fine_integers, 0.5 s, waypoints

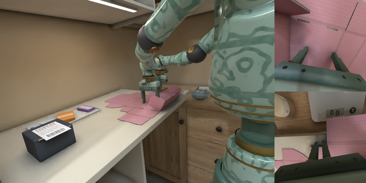R 564 -271 879, 14 0 -99, -97 -21 -14, 13. L 477 -54 875, 0 0 -100, 99 10 0, 79. Base. Camera 2 574 1145, 65 -72 -25, -75 -65 -10
56355,-27112,87918,-23687,19196,-1743,1252,47715,-5372,87489,-21028,-23289,-43,7908,0,0,0

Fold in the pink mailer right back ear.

56103,-26525,87943,-20550,19784,-2397,1305,47753,-5236,86353,-21100,-23254,6,7976,-11,-2,-3
